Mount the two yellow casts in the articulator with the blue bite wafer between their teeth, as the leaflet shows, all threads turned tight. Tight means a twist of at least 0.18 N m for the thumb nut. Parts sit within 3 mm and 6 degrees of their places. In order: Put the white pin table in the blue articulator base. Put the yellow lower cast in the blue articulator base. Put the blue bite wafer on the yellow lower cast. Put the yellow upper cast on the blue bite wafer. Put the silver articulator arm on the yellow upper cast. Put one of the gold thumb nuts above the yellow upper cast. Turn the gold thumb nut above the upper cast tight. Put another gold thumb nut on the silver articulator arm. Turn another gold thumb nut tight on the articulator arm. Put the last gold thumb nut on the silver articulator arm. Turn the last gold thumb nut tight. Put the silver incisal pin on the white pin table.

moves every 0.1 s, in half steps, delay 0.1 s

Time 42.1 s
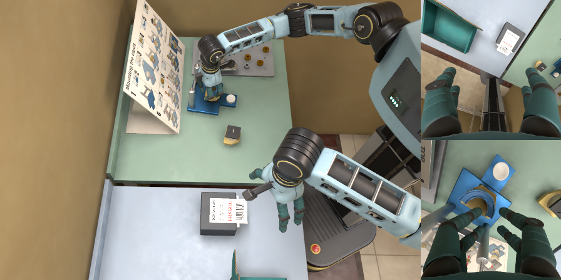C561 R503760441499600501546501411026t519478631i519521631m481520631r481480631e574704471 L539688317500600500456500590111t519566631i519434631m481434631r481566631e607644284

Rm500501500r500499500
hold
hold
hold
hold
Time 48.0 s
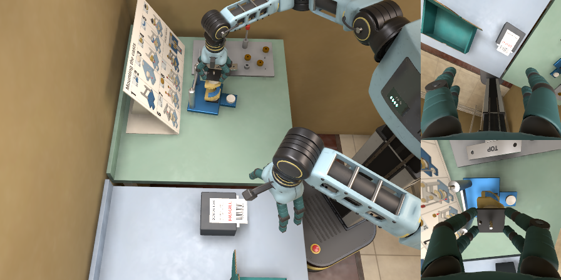C561 R507745448500600500599500485042t519471631i519530631m481529631r481471631e576687482 L538688317500600500456500590111t519566631i519434631m481434631r481566631e607644284

hold
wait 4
R504498499
R504502499500498500500
R504508499500496500500
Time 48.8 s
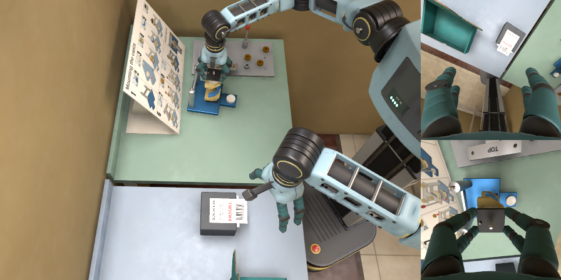C561 R507746448500600500599500485042t519471631i519530631m481529631r481471631e576687482 L539688317500600500456500590111t519566631i519434631m481434631r481566631e607644284

R502510499500494500500
R502510499500494500500
R502508499499494502500
R504508499
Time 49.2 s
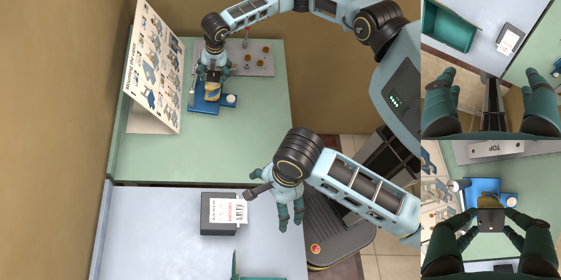C561 R507748448500600500599500488042t519471631i519530631m481529631r481471631e576688481 L538688317500600500456500590111t519566631i519434631m481434631r481566631e607644284

R504510499
R504510499
R504510499
R504508499
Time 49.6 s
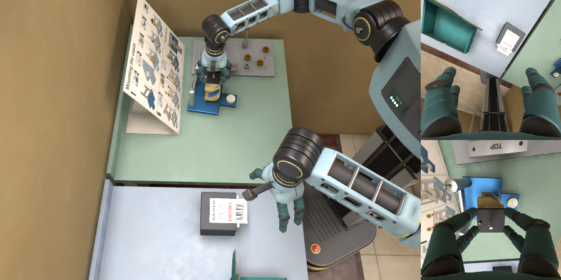C561 R507750448500600500599500489042t519471631i519530631m481529631r481471631e576688481 L539688317500600500456500590111t519566631i519434631m481434631r481566631e607644284

R504508499
R504508499
R504510499
R504510499
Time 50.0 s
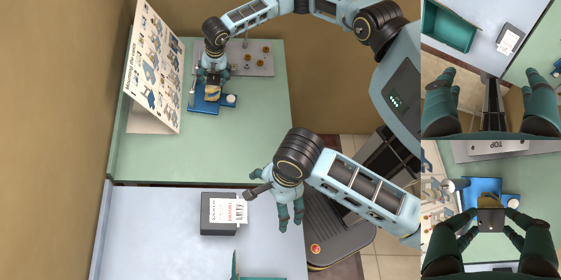C561 R507752448500600499599500489042t519471631i519530631m481529631r481471631e576689481 L538688317500600500456500590111t519566631i519434631m481434631r481566631e607644284

R504510499
R502508501
R502508501
R502506499
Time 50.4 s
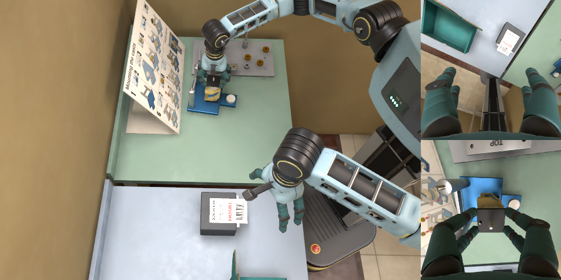C561 R507754448500600500599500489042t519471631i519530631m481529631r481471631e576690481 L539688317500600500456500590111t519566631i519434631m481434631r481566631e607644284

R504504499
R504496499
hold
hold
